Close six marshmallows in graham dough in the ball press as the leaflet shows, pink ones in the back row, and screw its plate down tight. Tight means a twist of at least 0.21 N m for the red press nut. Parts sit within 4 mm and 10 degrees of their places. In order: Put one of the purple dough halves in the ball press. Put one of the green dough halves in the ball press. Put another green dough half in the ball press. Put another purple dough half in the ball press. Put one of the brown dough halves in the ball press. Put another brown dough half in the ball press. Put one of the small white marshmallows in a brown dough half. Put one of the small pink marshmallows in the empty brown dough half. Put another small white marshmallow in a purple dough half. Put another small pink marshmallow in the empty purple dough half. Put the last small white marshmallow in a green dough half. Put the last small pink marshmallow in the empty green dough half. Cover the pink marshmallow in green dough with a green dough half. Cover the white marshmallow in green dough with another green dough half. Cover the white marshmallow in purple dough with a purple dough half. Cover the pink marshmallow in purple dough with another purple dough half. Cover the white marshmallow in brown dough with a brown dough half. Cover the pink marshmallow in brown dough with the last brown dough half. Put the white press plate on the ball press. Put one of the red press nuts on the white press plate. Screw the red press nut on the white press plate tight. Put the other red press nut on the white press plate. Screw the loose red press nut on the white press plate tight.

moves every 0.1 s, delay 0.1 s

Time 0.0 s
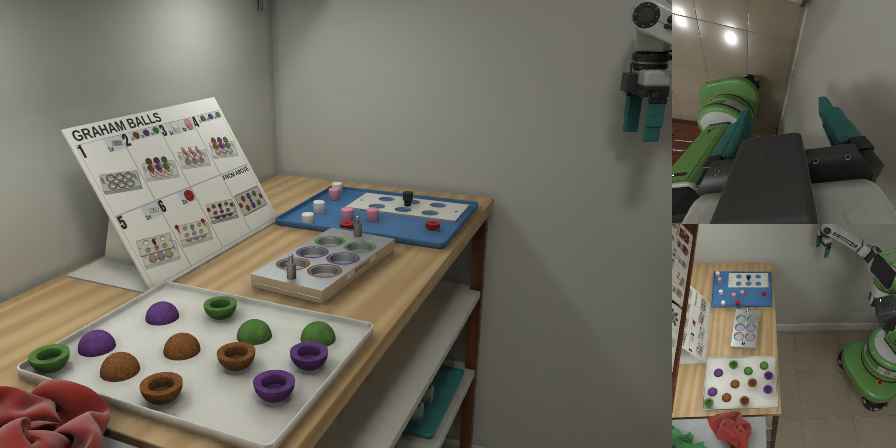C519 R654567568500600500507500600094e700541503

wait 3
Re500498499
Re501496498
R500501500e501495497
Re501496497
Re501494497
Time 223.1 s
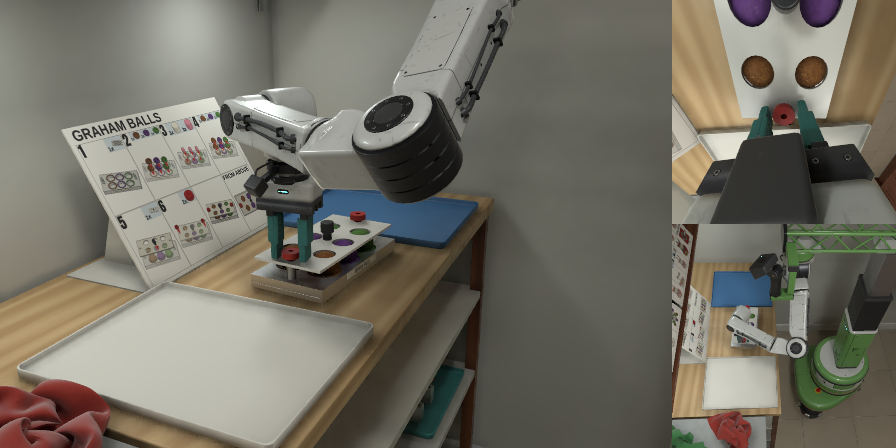C519 R481600491500600501597500477038e520541417

R500500500500439500500
R500500500500439500500e527536527
R500500500499440500500
R500500500499440500500
R500500500499440500500
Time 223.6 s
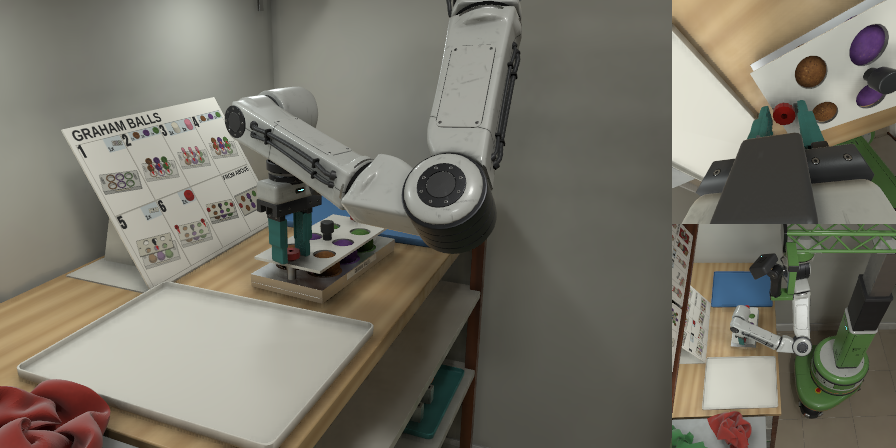C519 R481600491500600500563500577038e534560430

R500500500500440500500e517523529
R501500501500440500500e508511515
R501500500499440500500e501502503
R500499500500439500500e498499499
R500500500500439500500e499499499
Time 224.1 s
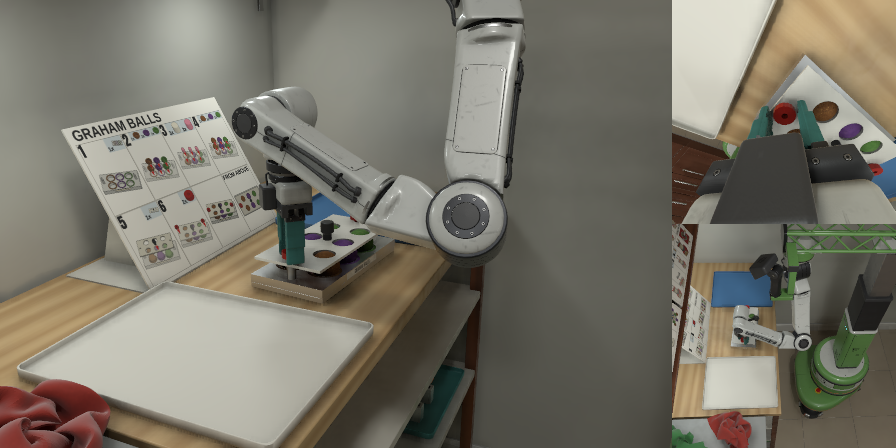C519 R481600491500600499459501591038e541569440

R500500500500440500500e500499499
R500500500500447500462e500499499
R500499500500467500500e499498497
R500499500500486500500e498497496
hold
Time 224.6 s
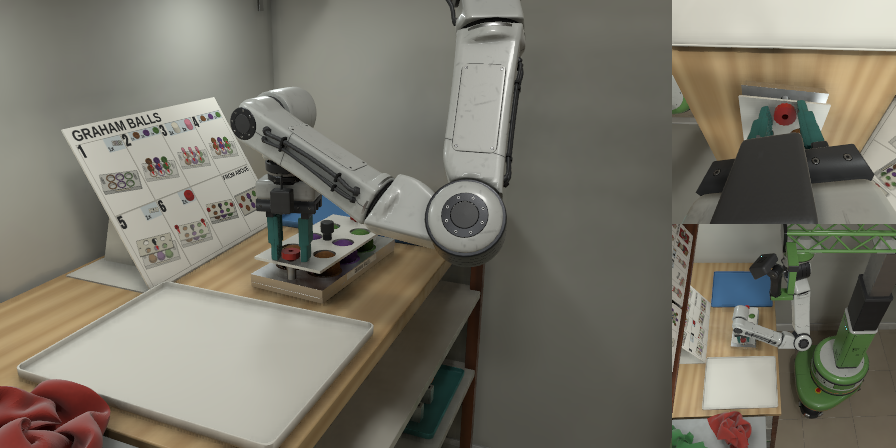C519 R481600491501600500402501521038e540568440

hold
R501500500
hold
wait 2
R501500500500525500500
R501500500500550500500
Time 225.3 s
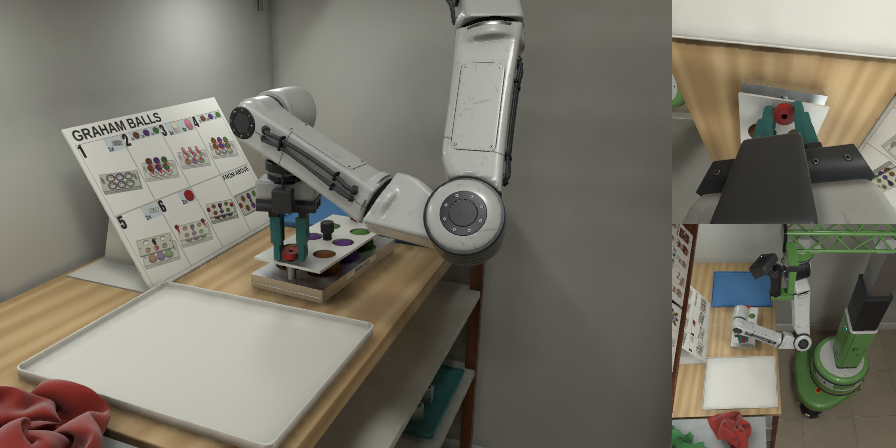C519 R481600491501600500401501517029e540568439

R501500500500560500500
R501500500500561500500
R501500500500562500500
R501500500499562500500
R501500500499562500500
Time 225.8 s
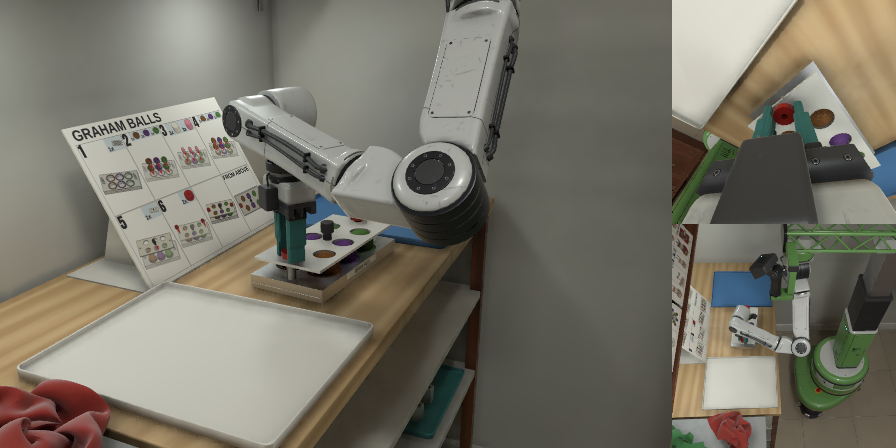C519 R481600491500600500462500592029e528552424

R501500500499562500500
R501500500499561500500
R501500500499561500500
R501500500499561500500
R501500500499561500500
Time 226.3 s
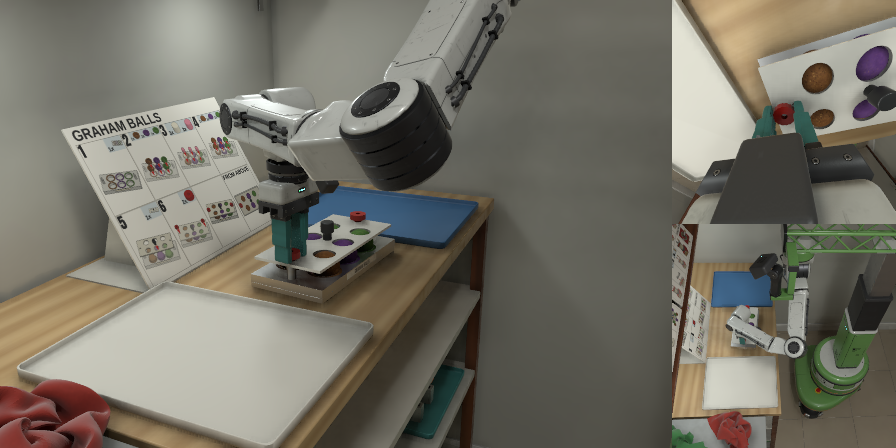C519 R481600491499600500566500575029e514533415

R501500500499561500500
R501500500500561500500
R501500500500561500500
R501500500500560500500
R501500500500558500500
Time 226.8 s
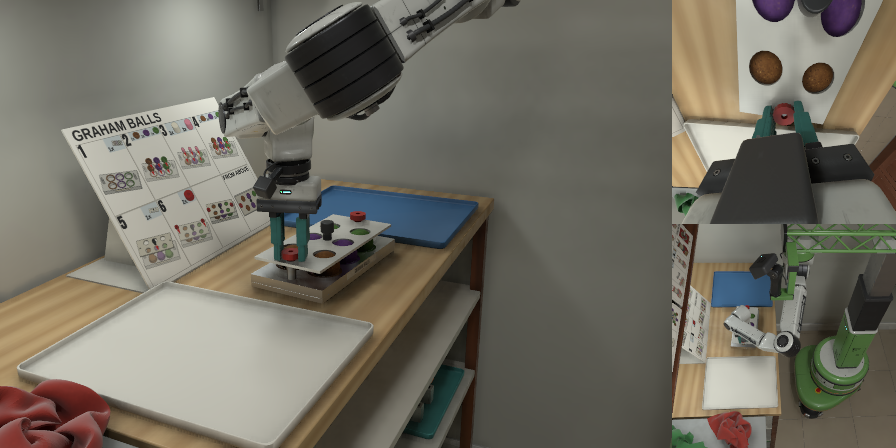C519 R481600491499600501596501473029e500515415

R501500500500556500500e486480505
R501500500500555500500e495493502
R501500500500555500500e498498501
R501500500500556500500e500501500
R501500500500556500500e498499502
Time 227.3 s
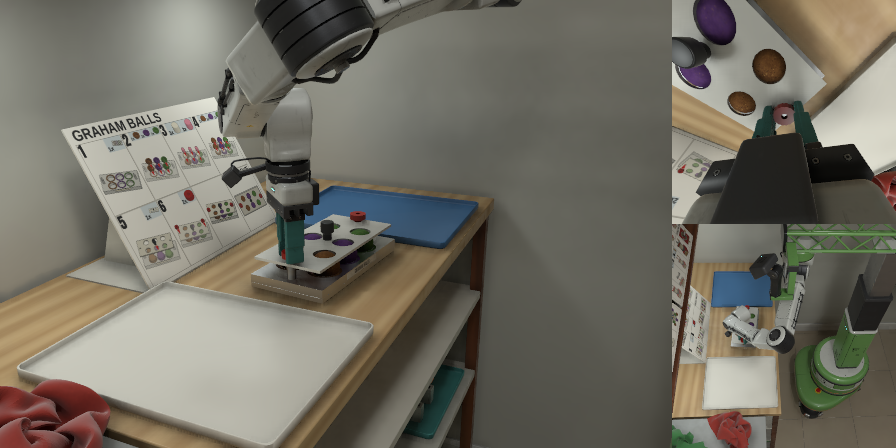C519 R481600491500600501526501403029e494506417

R501500500500555500500e498499502
R501500500500555500500e502503499
R501500500500549500515e499500501
R501500500500530500509e499500501
R501500500500505500500
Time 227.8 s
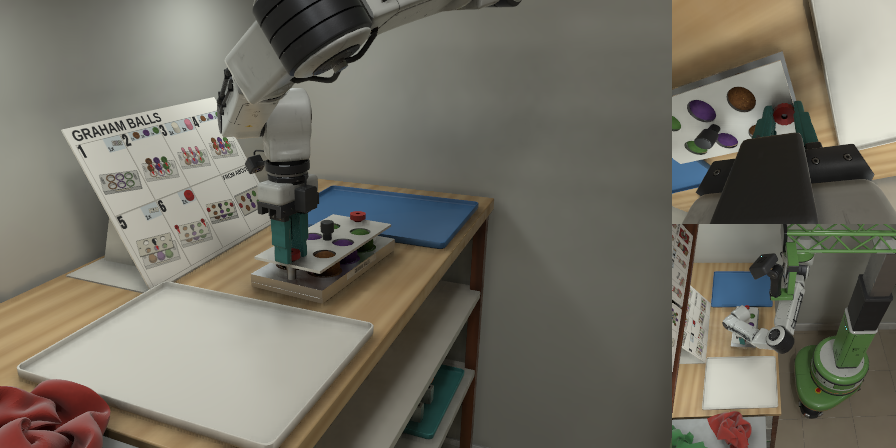C519 R481600491501600500434501425029e493505418

R501500500500474500500e514519494
R501500501500450500500
R500500501500440500500
R499500500500440500500
R499500500500440501500e526534497
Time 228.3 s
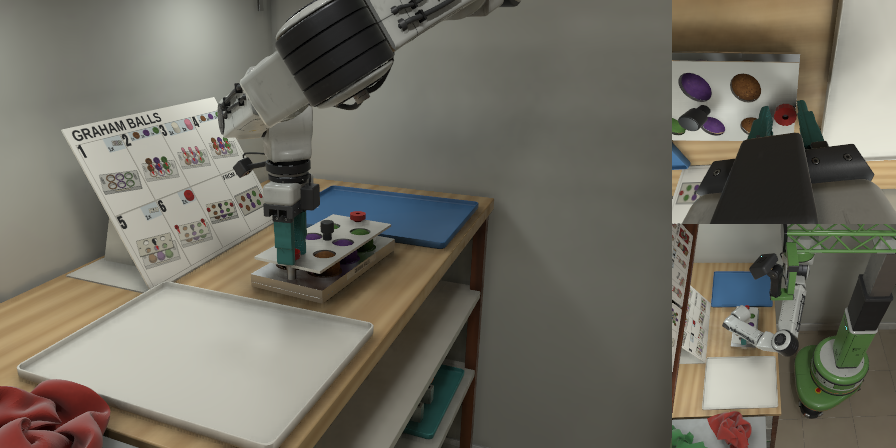C519 R481600492501600501478501402038e500515415

R500500500499440501500
R500499500499440500500
R500499500500440500500
R500500500500440500500e528538508
R500500500500440500500
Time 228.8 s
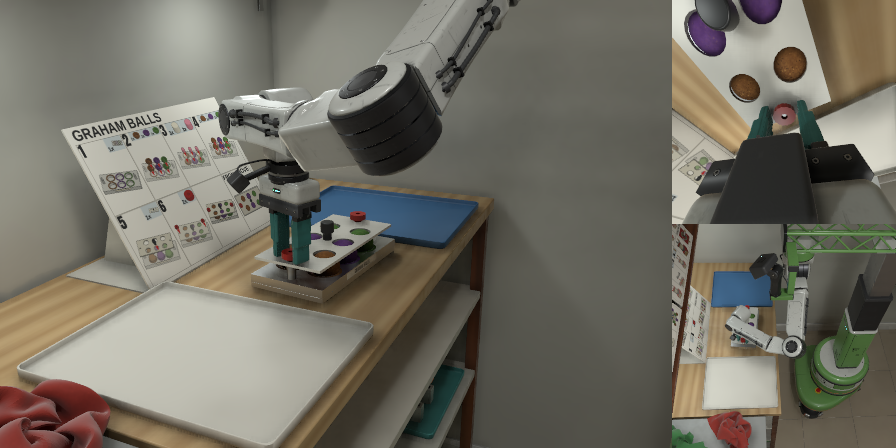C519 R481600491500600501577501436038e513533415

R500500500499440500500
R500500500499440500500
R500500500500440500500e527536522
R500500500500440500500
R500500500499441500500
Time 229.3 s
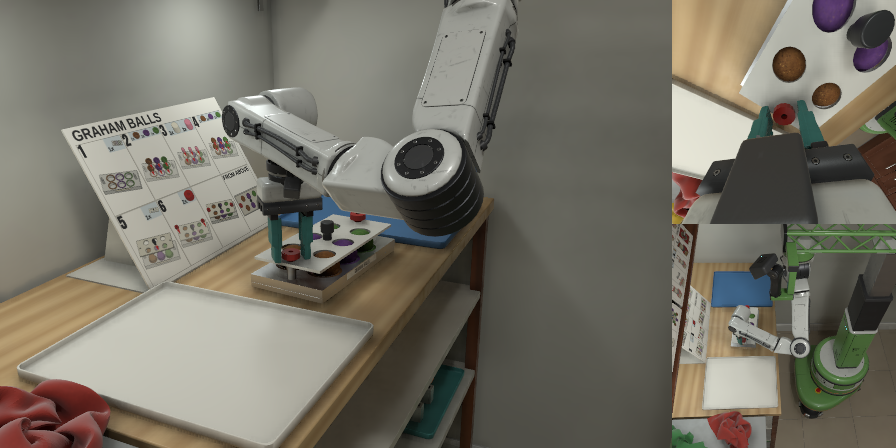C519 R481600491500600500592500540038e528552423

R501500500499441500500e524533533
R501500500500440500500
R500500500500440500500e518524530
R500500500499440500500e507511515
R500500500499440500500e500502504
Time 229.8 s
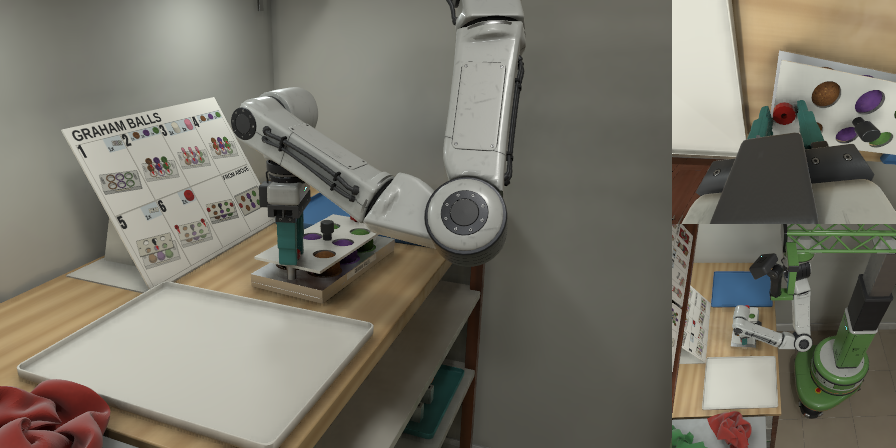C519 R481600491500600500506500600038e541568440

R500500500500441500500e499499499
R500500500500440500500e499499499
R500499500500440500500e500500499
R500499501500447500462e500500499
R500500500500467500500e499498497
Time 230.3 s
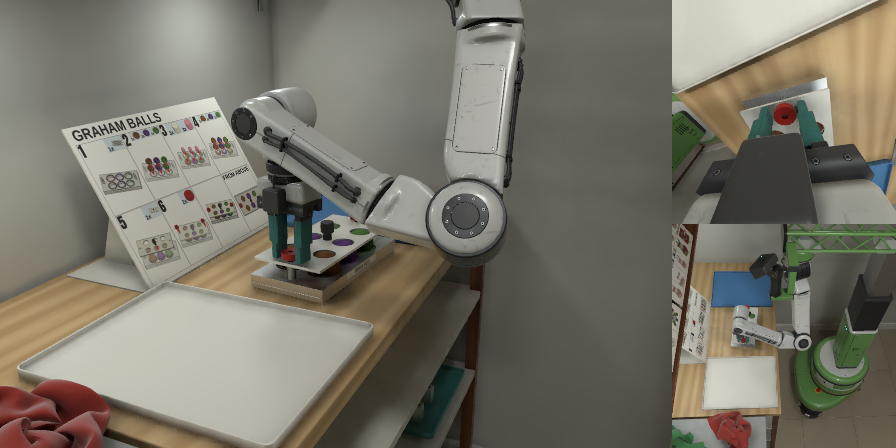C519 R481600491501600499414501550038e541569441

R500500500500487500500
R501500500500497500500e499498496
hold
hold
hold
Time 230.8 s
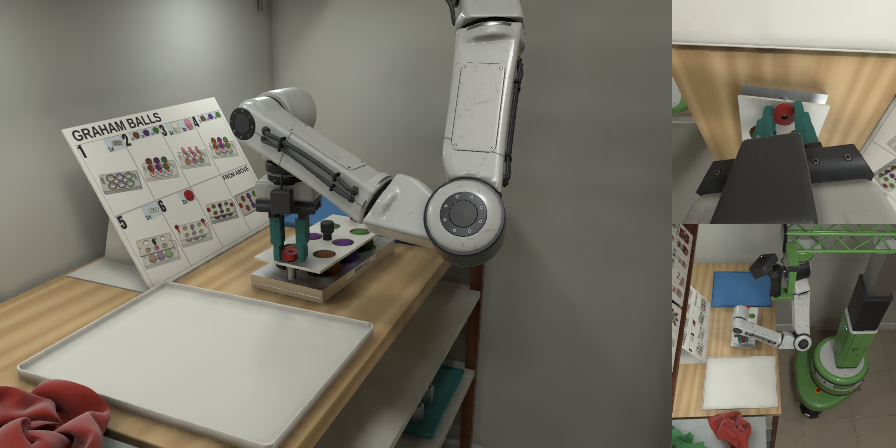C519 R481600491501600500402501522029e540568439

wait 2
R501500500500524500500
R501500500500548500500
R501500500500558500500
R501500500500558500500
R501500500500559500500
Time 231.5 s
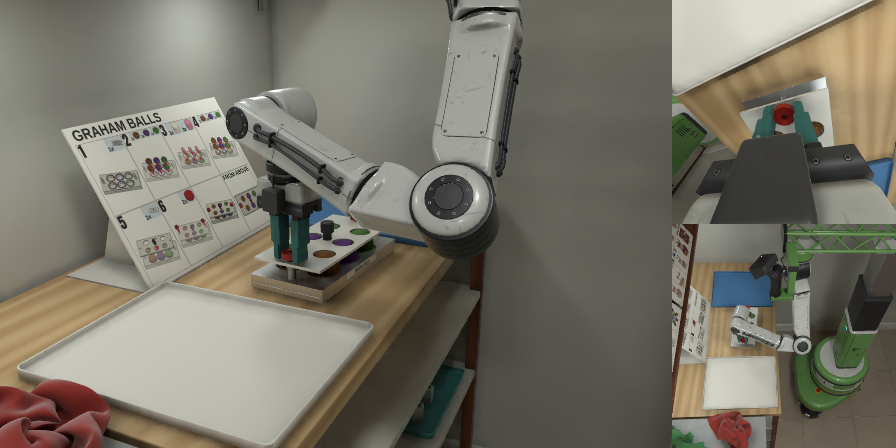C519 R481600491500600500427500569028e534560430

R501500500500559500500
R501500500499559500500
R501500500499559500500
R501500500499559500500
R501500500499559500500
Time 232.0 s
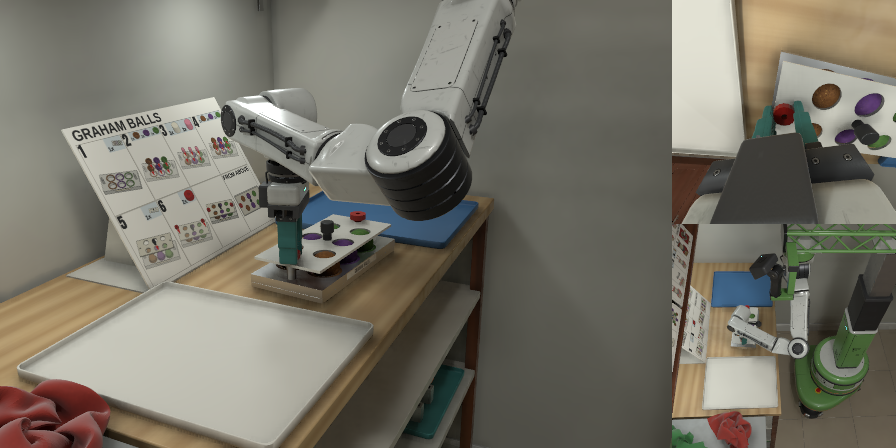C519 R481600491499600500524500597028e520542418

R501500500499559500500
R501500500499558500500
R501500500499558500500
R501500500499558500500
R501500500500558500500
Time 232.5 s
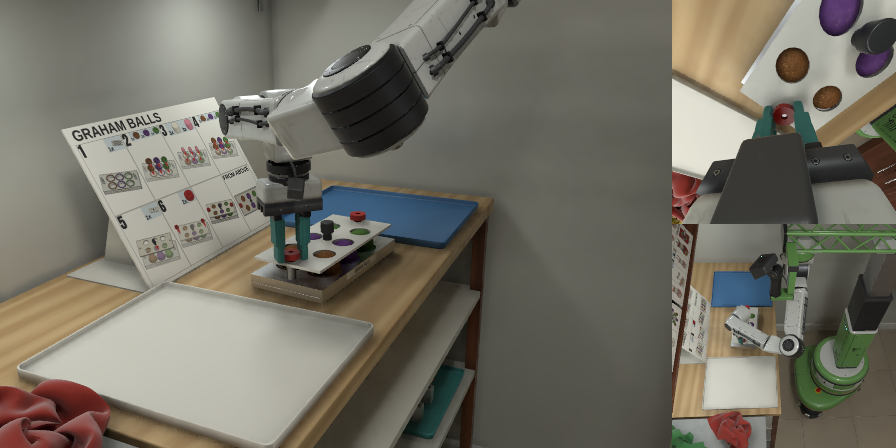C519 R481600491499600500597501525028e507524414

R501500500500558500500
R501500500500558500500
R501500500500554500500
R501500500500534500500
R500499500500513500500
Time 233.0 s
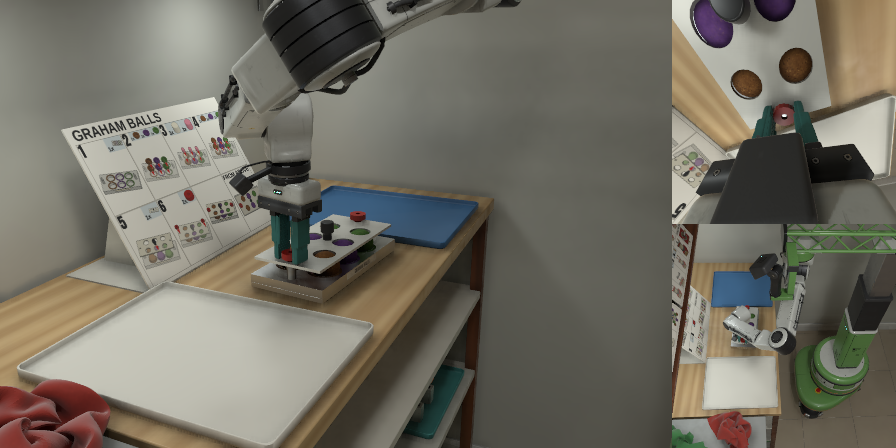C519 R481600491500600501571501429028e495508417

hold
hold
hold
R501499500500509500500e499499501
R501499500500518500500e503504499
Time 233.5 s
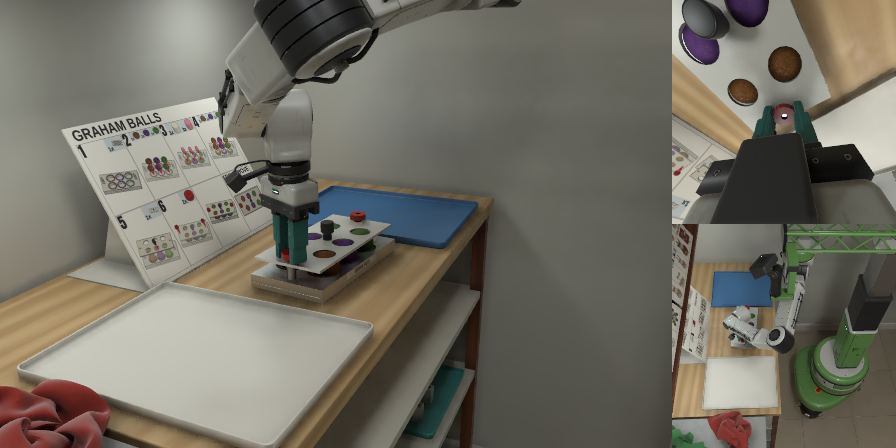C519 R481600491500600501561501421028e494506417

R501499500500521500500
R500499500500522500500
R500499500500522500500e497496502
R500499500500521500500e504506498
R500500500500498500500e500499499
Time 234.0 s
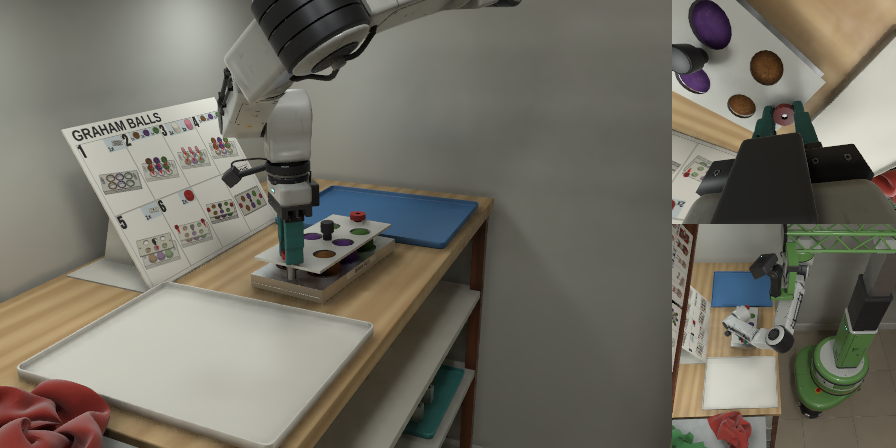C519 R481600491500600501527500404029e493505418

hold
hold
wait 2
R500500500500501500500
R500500500500503500500
hold
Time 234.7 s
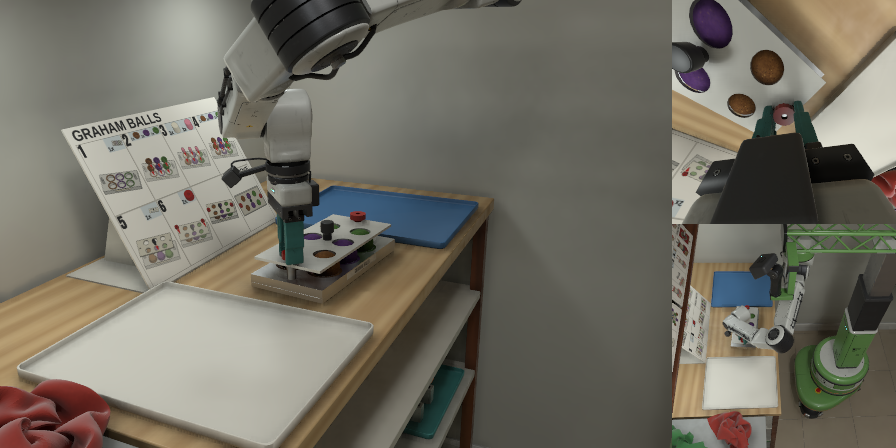C519 R481600491500600501532501405029e493505418

hold
R500500500500501500514
R500500500500501500509
hold
hold
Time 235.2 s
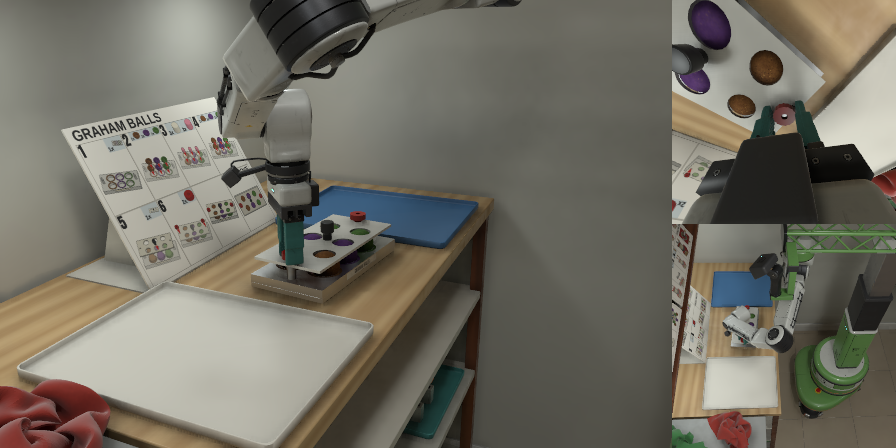C519 R481600491500600501530501405036e493505418

R500498500
R501492500e506503496
R501484500e511506493
R502473500500496500500e513502490
R503465499500491500540e516501488
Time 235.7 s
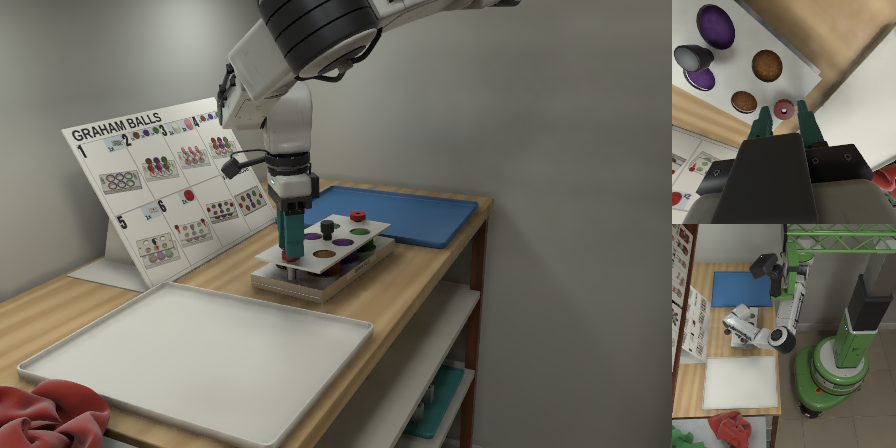C519 R481596491500600501530501405038e495506416

R506463496500486500540e516497489
R510466495500483500540e514492489
R513470493499481500540e514491488
R517474491499481500540e517492487
R521477488500481500539e522490486
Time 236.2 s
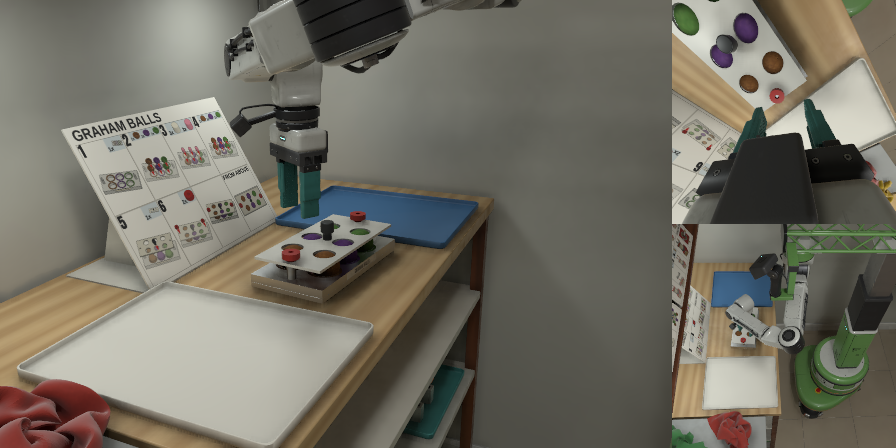C519 R486578489500600500556500417060e503503410

R524481486500482500500
R521487488500486500500
R516492491499491500500
R509496495
R503499499500499499500
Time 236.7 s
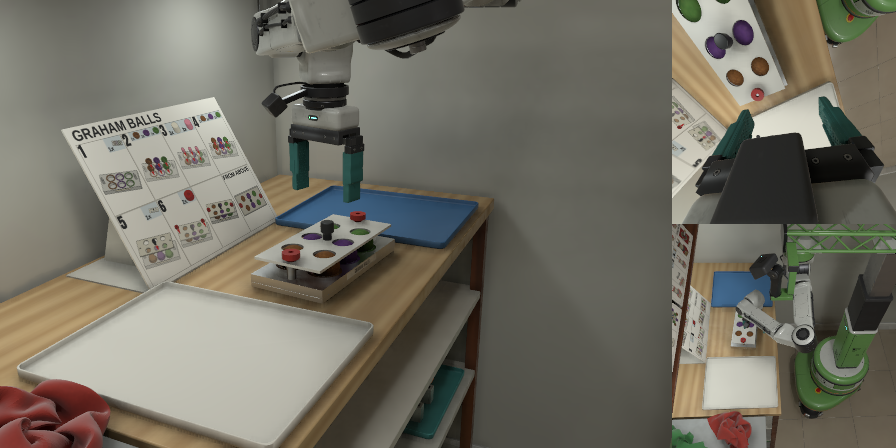C519 R496570483499600500575500434094e514499403

hold
hold
hold
hold
hold
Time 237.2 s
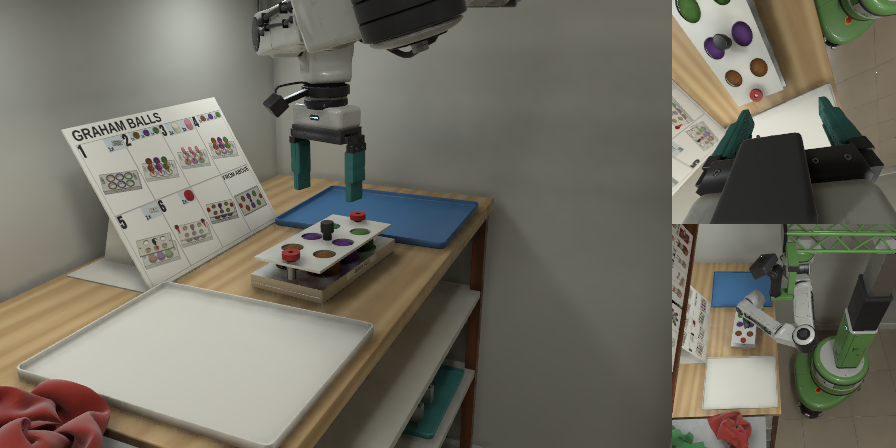C519 R496570483500600500575500434094e515499403

hold
hold
hold
hold
hold
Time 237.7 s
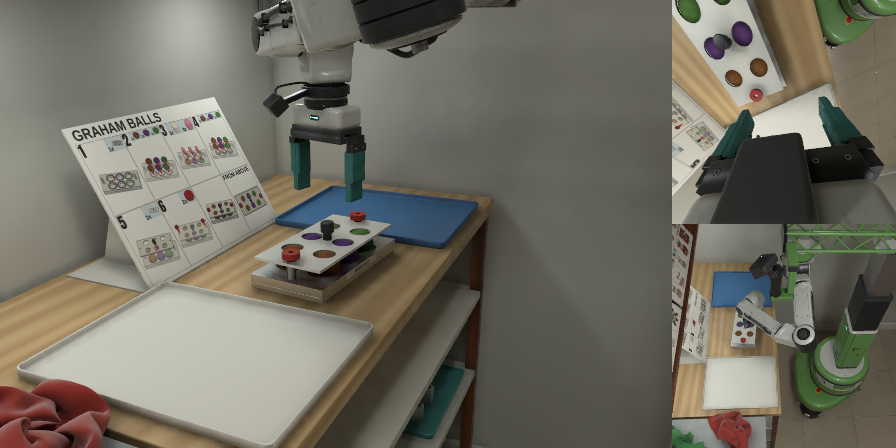C519 R496570483500600500575500434094e515499403

done
